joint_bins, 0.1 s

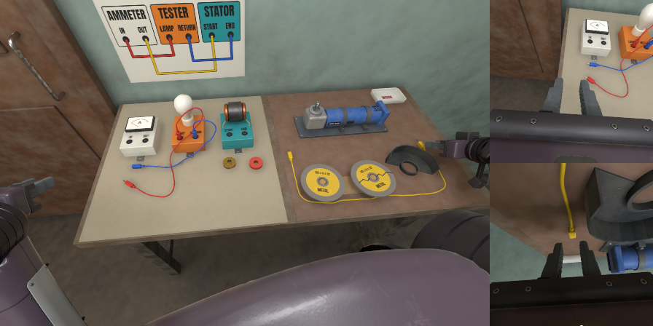R joints 135 125 -125 70 -47 6 -130, 344 -759 46, 71 -19 -68, 27 96 0, 24. L joints 8 -1 5 136 68 -105 99, 483 269 206, 74 -20 -64, -26 -97 1, 24. Torso joints 758. Base. Head -21 54. Camera 121 -29 597, 55 -21 -81, -36 -93 0

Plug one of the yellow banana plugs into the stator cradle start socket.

132 126 121 124 132 129 128 55 128 128 128 128 128 128 128 55 128 128 128 128 128 128
